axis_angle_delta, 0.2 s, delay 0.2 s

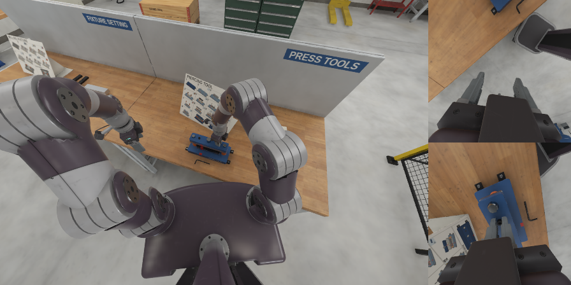R 425 -69 142, 1 0 -100, -81 58 -1, 12. L 359 298 313, 1 0 -100, -96 -28 -1, 66. Base. Camera 10 -5 867, 50 -4 -86, -9 -100 0

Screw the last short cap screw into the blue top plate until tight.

right position: 0.0 0.0 0.1; rotation: 0.00 0.00 -1.00 22.6; gripper: 0.0
left position: 0.0 0.0 0.0; rotation: 0.61 -0.80 0.02 0.1
base: 0.0 0.0 0.0
